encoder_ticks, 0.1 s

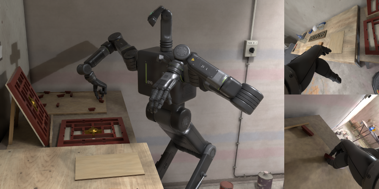R joints 67 120 -93 124 100 -96 -159, 55 -496 876, 0 -1 -100, -95 32 0, 2, tips 15 33 125, 16 57 126, 6 43 74, -10 40 66, -21 39 60. L joints 78 69 -39 142 80 -103 64, 336 254 1082, 0 0 -100, -100 0 0, 96, tips 15 12 123, 21 -106 124, 4 -106 125, -13 -107 122, -28 -104 102. Torso joints 275. Base. Camera 1240 1021 1497, -69 -66 -30, -70 72 2
2812,3413,988,3463,3182,956,237,2,15,33,125,16,57,126,6,43,74,-10,40,66,-21,39,60,2932,2834,1604,3660,2959,874,2771,96,15,12,123,21,-106,124,4,-106,125,-13,-107,122,-28,-104,102,275,0,0,2048

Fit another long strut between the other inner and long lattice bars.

2813,3415,990,3465,3183,954,237,0,16,45,121,18,46,121,6,43,71,-10,40,63,-21,39,57,2932,2834,1604,3660,2959,874,2771,96,15,12,123,21,-106,124,4,-106,125,-13,-107,122,-28,-104,102,275,0,0,2048
